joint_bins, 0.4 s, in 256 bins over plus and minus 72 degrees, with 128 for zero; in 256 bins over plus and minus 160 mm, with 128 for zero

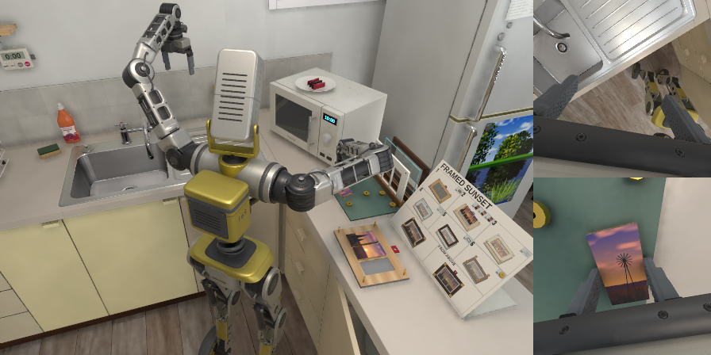R joints 96 36 -119 81 -80 66 164, 512 -223 26, 1 0 -100, -84 54 -1, 55. L joints -5 144 13 62 139 -115 -8, 340 442 500, 0 0 -100, 0 -100 0, 110. Torso joints 478. Base. Camera -713 -527 1007, 70 39 -60, 48 -88 -1

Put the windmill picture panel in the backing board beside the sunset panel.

129 128 128 129 128 129 128 104 128 128 128 128 128 128 128 255 128 128 128 128
